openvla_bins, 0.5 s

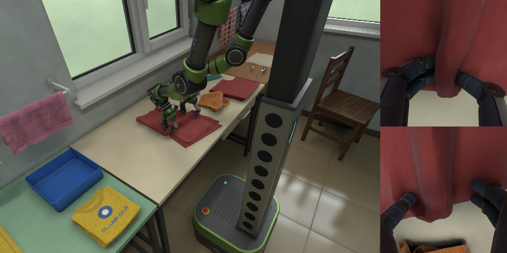R 1 -79 1400, 0 77 64, -82 -37 44, 78, tips 0 -48 145, 12 47 147, -12 47 147. L -111 22 1286, 3 78 63, 82 34 -46, 5, tips 0 10 142, 12 -12 144, -12 -12 144. Base. Camera 979, -3 -78 -62

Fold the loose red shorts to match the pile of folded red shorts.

134 129 123 131 125 132 162 128 126 128 128 130 128 128 130 128 128 128 128 128 128 128 0 128 128 128 128 128 128 128 128 128 128 128 128
